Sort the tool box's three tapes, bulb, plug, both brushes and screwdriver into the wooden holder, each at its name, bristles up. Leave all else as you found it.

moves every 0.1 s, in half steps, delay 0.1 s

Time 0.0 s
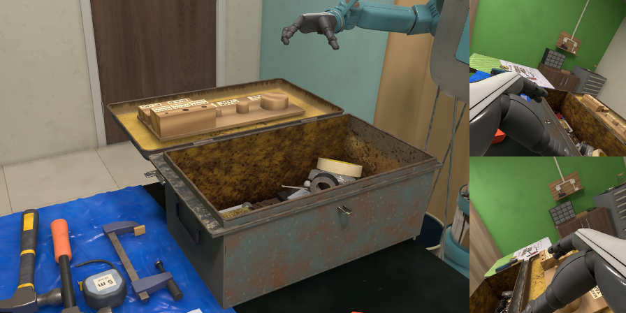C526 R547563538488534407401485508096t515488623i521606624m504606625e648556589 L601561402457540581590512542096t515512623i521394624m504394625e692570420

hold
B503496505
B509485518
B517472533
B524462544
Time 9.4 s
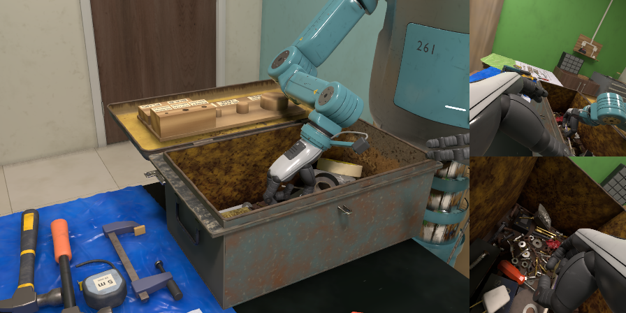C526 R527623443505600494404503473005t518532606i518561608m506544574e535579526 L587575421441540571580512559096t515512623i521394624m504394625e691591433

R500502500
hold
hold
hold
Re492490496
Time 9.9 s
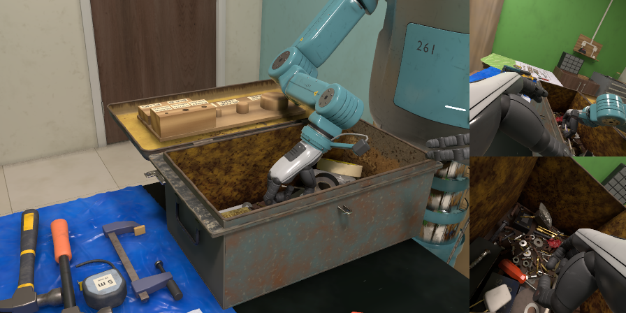C526 R527623443505600494404503473005t518532606i518561608m506544574e536579526 L587575421441539571580512559096t515512623i521394624m504394625e691591433

Re474470494
Re462456490
Re461450485
Re464448483
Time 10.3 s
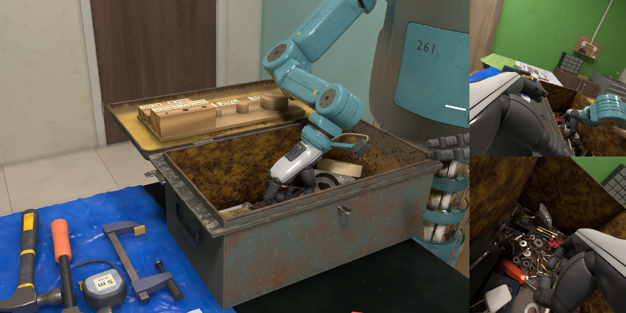C526 R527623443505600494404503473005t518532606i518561608m506544574e531574525 L587575421441539571580512559096t515512623i521394624m504394625e691591434

R500500500502500499500e468446481
Re471446479
Re479454483
hold
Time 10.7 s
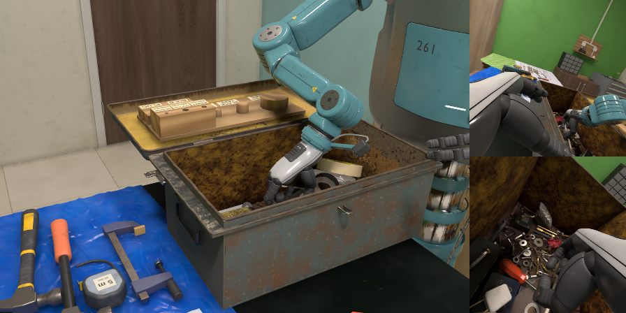C526 R527624443505600494404503473005t518532606i518561608m506544574e524562521 L587575421441539571580512559096t515512623i521394624m504394625e691591434

hold
hold
R500502500
R500514500500502500500
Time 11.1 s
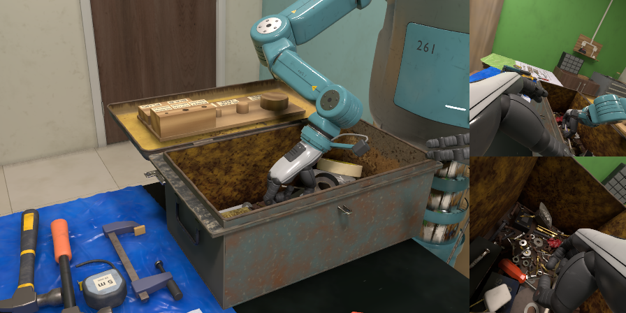C526 R527624443505600494404504473005t518532606i518561608m506544574e523559520 L587575421441540571580512559096t515512623i521394624m504394625e691591434

R502526499
R502532499
R502530499
R502526499
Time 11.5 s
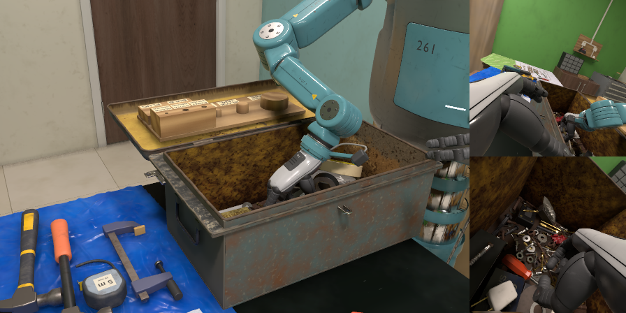C526 R527629443505600494404504474005t518532606i518561608m506544574e524562520 L587575421441540571580512559096t515512623i521394624m504394625e691591434

R502524499
R500522500
R500518500e504502495
R500514500
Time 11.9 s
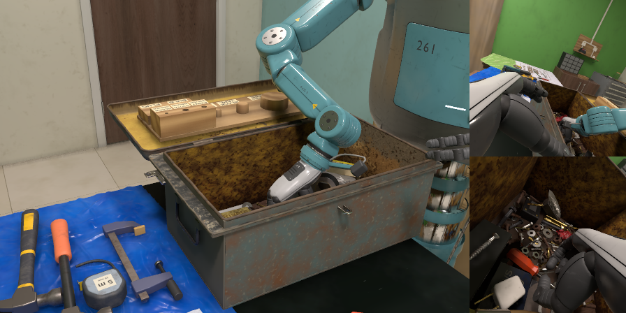C526 R527634443505600494404504474005t518532606i518561608m506544574e526564519 L587575421441540571580512559096t515512623i521394624m504394625e691591434

R500510500
hold
R502502499
hold
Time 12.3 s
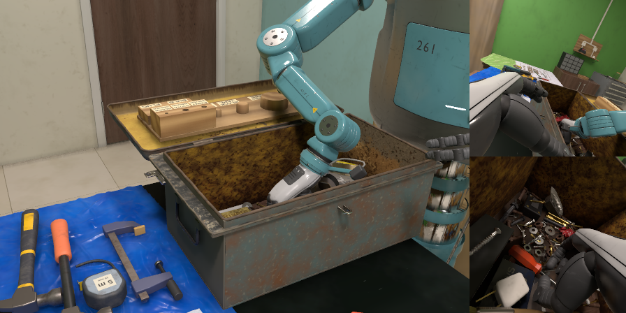C526 R527636443505600494404504474005t518532606i518561608m506544574e527564519 L587575421441540571580512559096t515512623i521394624m504394625e691591434

hold
Rt500503500i500497500
R498502501t500505500i501495500
Ri501495500
Ri501495500
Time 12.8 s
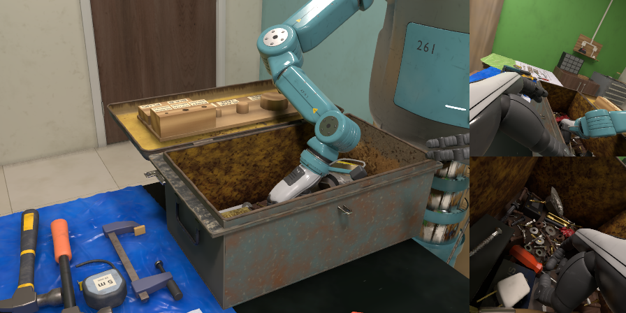C526 R527636443505600494404504474002t518535606i518559608m506543574e527565519 L587575421441539571580512559096t515512623i521394624m504394625e691591434

Ri500495500
Rt500501500i500495499
Rt500502500i500499499
Rt500500499i500498499
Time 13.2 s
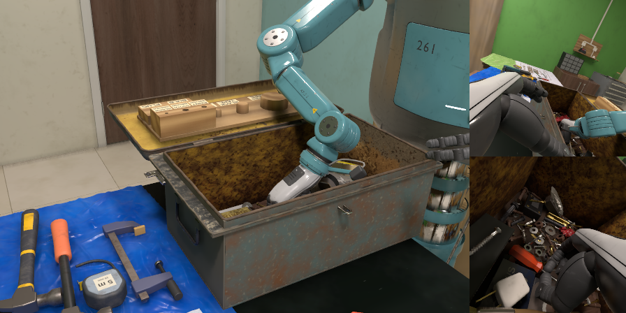C526 R527636443505600494404504474000t518537606i519553608m506543574e527565519 L587575421441539571580512559096t515512623i521394624m504394625e691591434

Rt501503497i501495497m500500497
Rt501506495i502492495
Rm500500497
Rt501506498i501494497m500500497
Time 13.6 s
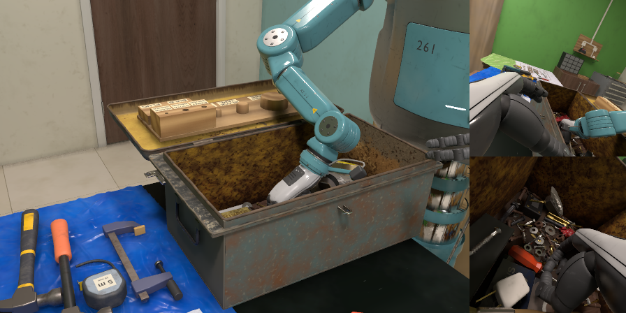C526 R527636443505600494404504474000t518538605i520551607m506543572e527565519 L587575421441539571580512559096t515512623i521394624m504394625e691591434

Rm500500497
Rt501507497i500494497m500500497
Ri500493497m500500497
hold
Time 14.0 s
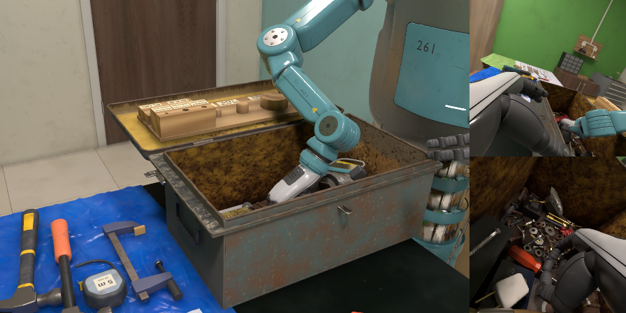C526 R527636443505600494404504474000t519538605i522551607m506543568e527565519 L587575421441540571580512559096t515512623i521394624m504394625e691591434

Rt500508496i498492495m500500497
hold
hold
Rm500501498
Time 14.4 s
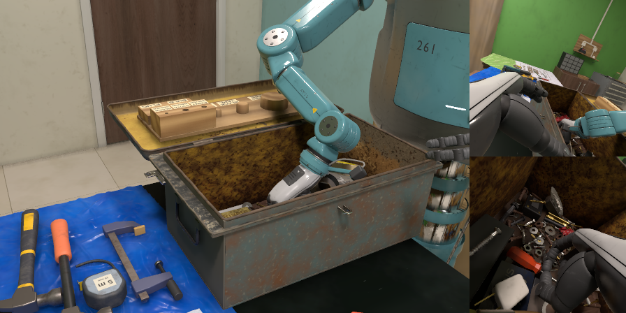C526 R527636443505600494404504474000t518538606i522551608m506543565e527565519 L587575421441539571580512559096t515512623i521394624m504394625e691591434

hold
hold
R500496500
R500490500
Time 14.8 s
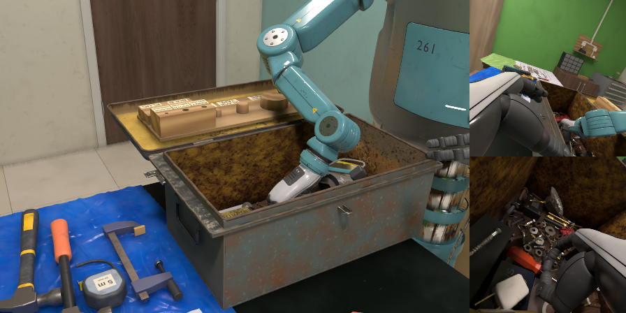C526 R527636443505600494404504474000t518538606i522551608m506544563e527565519 L587575421441539571580512559096t515512623i521394624m504394625e691591434

R500482500
R500478500
R499474498
R499472498
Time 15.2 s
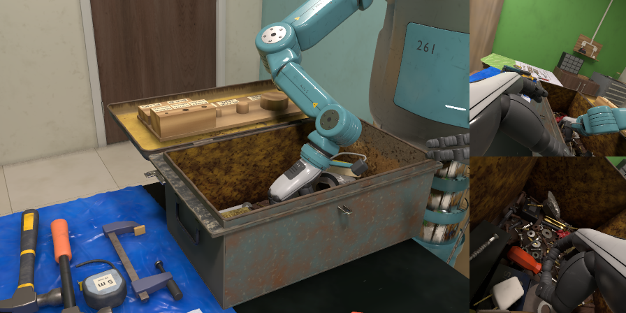C526 R527633443505600494404504474000t518538606i522550607m506544563e526564519 L587575421441539571580512559096t515512623i521394624m504394625e691591434

R500472500
R501476502
R500484500t502508496m500501500
R499492498
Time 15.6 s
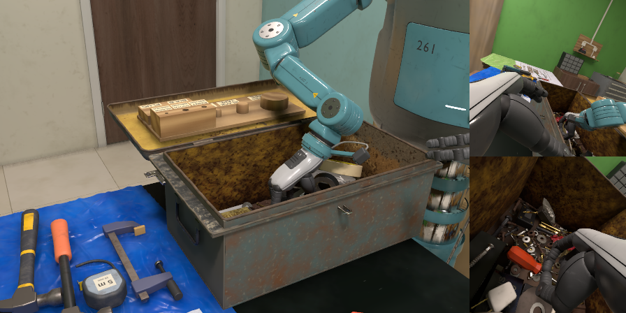C526 R527627443505600494404504474000t518538606i522550607m506545563e524561520 L587575421441539571580512559096t515512623i521394624m504394625e691591434

hold
hold
hold
R495484503
R487468506e485478506
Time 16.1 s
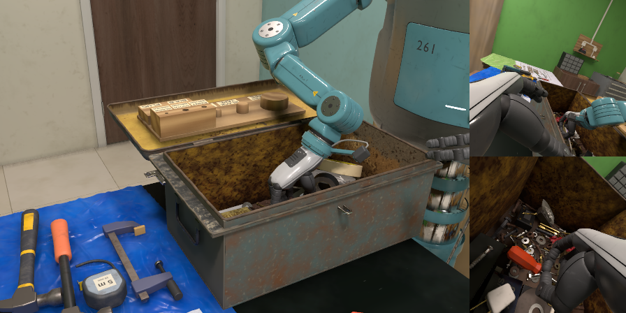C526 R527626443505600494404504474000t518538606i522550608m506545563e524561519 L587575421441539571580512559096t515512623i521394624m504394625e691591434

R475456513503500498500
R465452517505500497500
R458444519505498497500t503508495
R451436524507498495500
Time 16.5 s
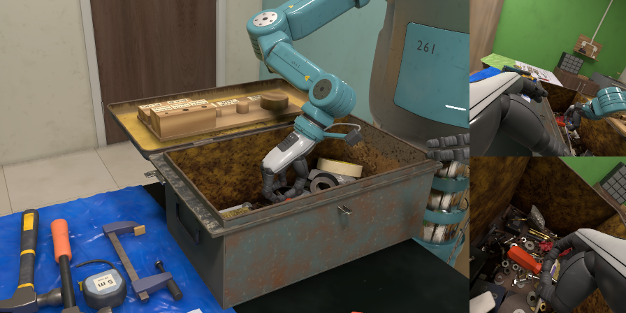C526 R522618445506600496404505474000t518538606i522550608m506545563e520556522 L587575421441539571580512559096t515512623i521394624m504394625e691591434

R444426528508498494500
R440424529507498493500e472448534
R434426531505496494500e474448540
R432430535503496493500e478454546
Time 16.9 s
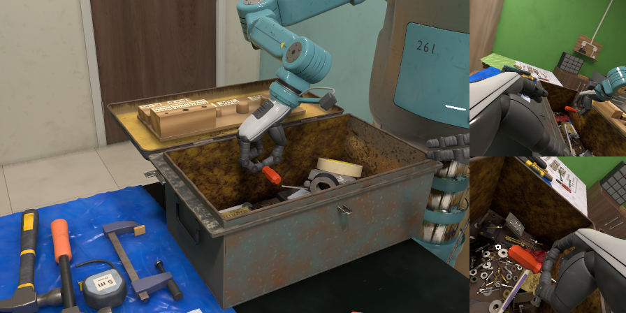C526 R511603451510599501404510472000t518538606i522550608m506545563e514546530 L587575421441539571580512559096t515512623i521394624m504394625e691591434

R425442539498494494500e482466558
R418456546491490494500e485476573
R416476555487486495500e491486586
R417486559484484499500e498490589
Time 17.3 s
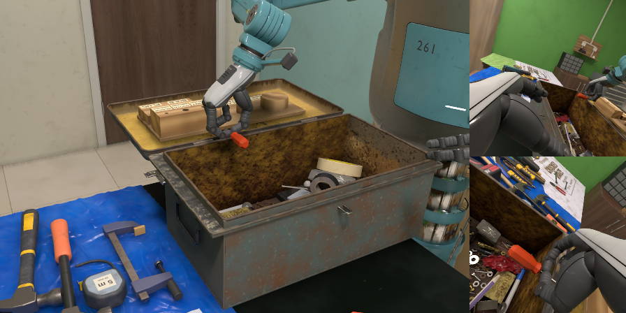C526 R498591458514599501406514468000t518538606i522550608m506545563e510539542 L587575421441539571580512559096t515512623i521394624m504394625e691591434

R425490564489482502500
R435490564493482505500
R444490563496484505500
R448488562499486506500
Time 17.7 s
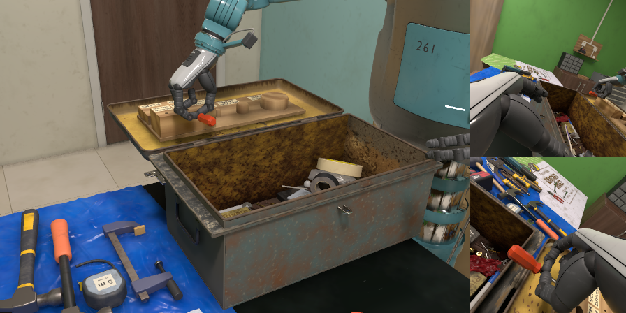C526 R481588471515599494411511456000t518538606i522550608m506545563e510537559 L587575421441539571580512559096t515512623i521394624m504394625e691591433

R454486556500488507500
R458488553502488506500
R462490548502488506500
R464492544502490506500
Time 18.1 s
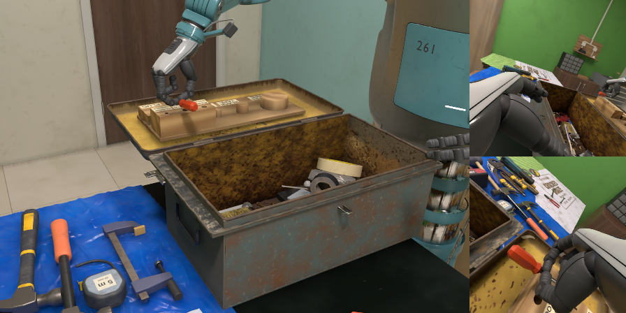C526 R469585486511599495416506446000t518538606i522550608m506545563e512535569 L587575421441539571580512559096t515512623i521394624m504394625e691591433

R468496539501492504500
R473498535501492504500
R479506529501494504500
R485512520501494502500
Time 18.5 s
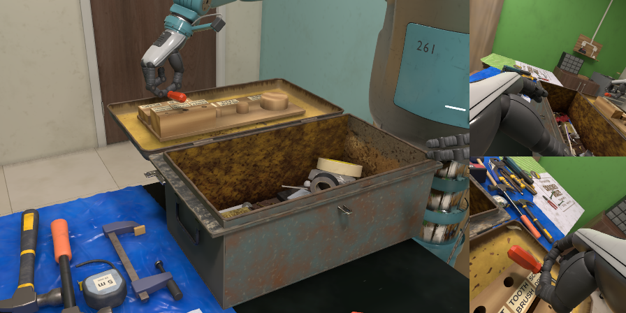C526 R462584495507600497420504440000t518538606i522550608m506545563e514534574 L587575421441539571580512559096t515512623i521394624m504394625e691591433

R492516510
R497516502
R500512500
R500506500
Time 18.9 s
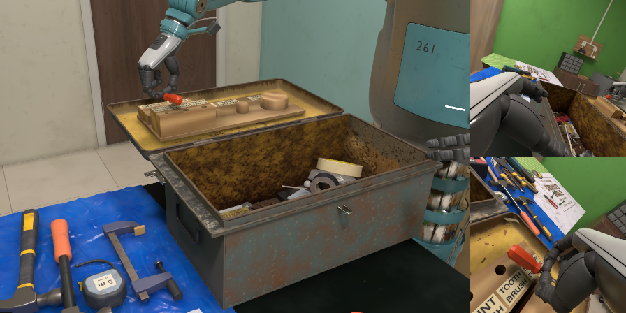C526 R460587497506600497422503438000t518538606i522550608m506545563e515535575 L587575421441540571580512559096t515512623i521394624m504394625e691591433

hold
hold
hold
R502504499499502503500e500496500
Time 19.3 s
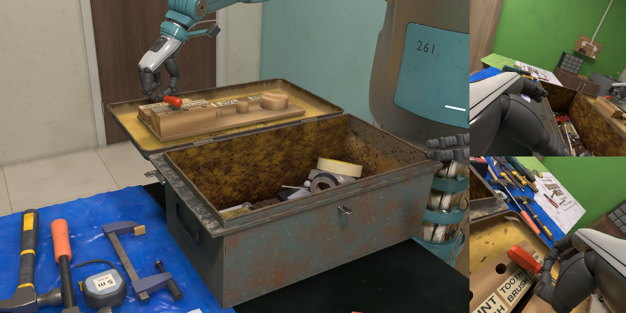C526 R460588497506600497422503438000t518538606i522550608m506545563e515535575 L587575421441540571580512559096t515512623i521394624m504394625e691591433

R502510499502502503500e500496500
R500510500
R500510500501500502500
hold
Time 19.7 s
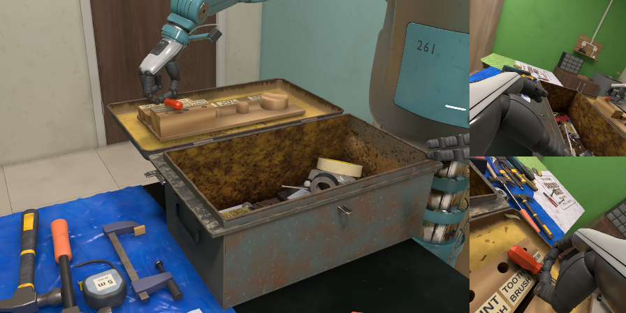C526 R460589497505600498421503439000t518538606i522550608m506545563e515535575 L587575421441539571580512559096t515512623i521394624m504394625e692591434

hold
R500500500
hold
Rt503507496i499494496
Rt501502499i499498499
